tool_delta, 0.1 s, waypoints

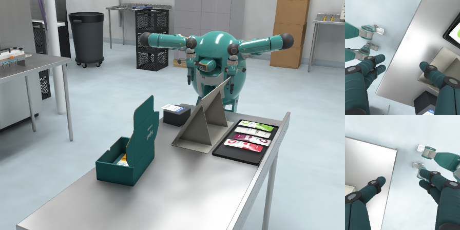R 118 647 2203, 0 100 0, 15 0 99, 67, tips 0 -43 145, 12 41 147, -12 41 147. L 351 648 2040, 0 100 0, -3 0 -100, 67, tips 0 43 145, 12 -42 147, -12 -42 147. Base. Camera 797, 0 37 93, 100 -1 0

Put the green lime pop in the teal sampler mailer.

R500500500500500500501t500500500i500500500m500500500 L499499499500500500501t500500500i500500500m500500500 B499552471
